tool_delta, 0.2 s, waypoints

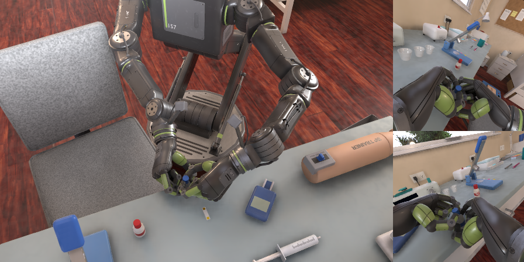R -23 705 415, 65 54 -53, -55 -16 -82, 8, tips 18 32 106, 18 65 108, 6 45 62, -10 43 56, -22 41 51. L -39 679 421, -79 55 27, 34 2 94, 3, tips 18 -34 105, 19 -59 107, 7 -45 62, -10 -41 57, -22 -41 51. Camera 720, 0 76 65, 100 1 0

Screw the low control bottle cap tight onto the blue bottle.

R500500500500500500492t501510495i501490496m500500500r500500500l500500500 L499503502481501512497t500493497i501508496m500500500r500499499l500500500
